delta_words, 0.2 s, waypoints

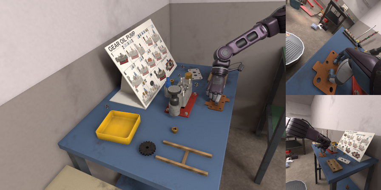R 264 519 646, -1 100 0, -44 0 -90, 8, tips 14 24 90, 15 53 91, 6 37 54, -8 33 49, -18 33 44. Base. Camera 518, -6 57 82, 100 10 0

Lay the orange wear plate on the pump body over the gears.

R up 7 away 1 tipaway 0 close 8t500507498i501493497m500501498r500501499l500501499 B500500500
